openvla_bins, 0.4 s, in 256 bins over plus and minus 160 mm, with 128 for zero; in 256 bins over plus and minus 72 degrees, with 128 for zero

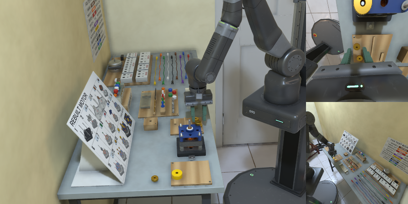R 193 67 1466, 9 88 47, -100 10 1, 35. Base. Camera 826, -9 -88 -47

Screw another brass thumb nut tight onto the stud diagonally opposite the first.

130 143 135 128 128 128 80 128 128 128
